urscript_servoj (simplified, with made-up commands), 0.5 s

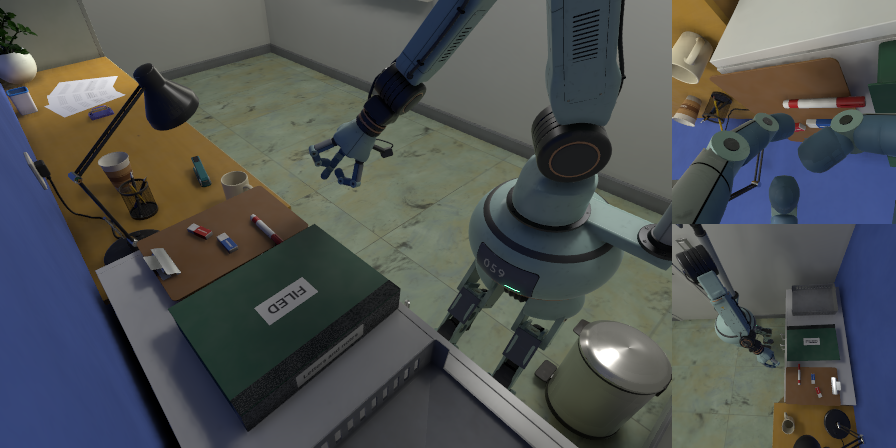R joints 53 6 137 -59 -11 -25, 280 -361 139, 42 -44 -80, 79 61 8, 9, tips 0 0 147, 16 9 109, -16 10 108. Torso joints 268. Camera 724 233 632, -47 -59 -66, -77 64 -3
servoj([0.9289, 0.1046, 2.3945, -1.0261, -0.1883, -0.4383])
rq_move(239)
set_thumb([0.000, 0.000, 0.147])
set_index([0.016, 0.009, 0.109])
set_middle([-0.016, 0.010, 0.108])
set_torso([0.268])

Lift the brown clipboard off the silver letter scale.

servoj([1.1522, 0.2999, 2.2732, -1.5491, -0.5115, 0.1262])
set_index([0.016, 0.010, 0.109])
set_middle([-0.016, 0.009, 0.109])
